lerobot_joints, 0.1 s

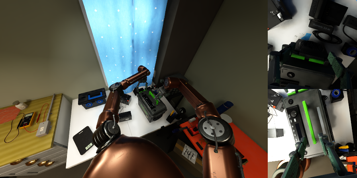R joints 112 0 -106 39 -45 64 -24, 573 296 326, 7 25 -97, 97 -26 0, 41. L joints 50 61 -33 65 78 -97 -97, 625 550 202, -4 -14 -99, 97 -25 0, 103. Torso joints 450. Camera 61 61 1010, 44 51 -74, 75 -66 0
{"right_j1.pos": 112.2, "right_j2.pos": 0.1, "right_j3.pos": -105.8, "right_j4.pos": 38.7, "right_j5.pos": -44.9, "right_j6.pos": 64.4, "right_j7.pos": -23.7, "right_grip.pos": 29, "left_j1.pos": 49.8, "left_j2.pos": 61.0, "left_j3.pos": -33.1, "left_j4.pos": 65.0, "left_j5.pos": 78.5, "left_j6.pos": -96.8, "left_j7.pos": -97.4, "left_grip.pos": 74, "t1.pos": 450.0}

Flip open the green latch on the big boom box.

{"right_j1.pos": 110.3, "right_j2.pos": -1.6, "right_j3.pos": -106.4, "right_j4.pos": 36.9, "right_j5.pos": -45.4, "right_j6.pos": 63.5, "right_j7.pos": -24.3, "right_grip.pos": 27, "left_j1.pos": 48.0, "left_j2.pos": 59.5, "left_j3.pos": -33.6, "left_j4.pos": 64.7, "left_j5.pos": 77.2, "left_j6.pos": -94.2, "left_j7.pos": -97.5, "left_grip.pos": 71, "t1.pos": 450.0}
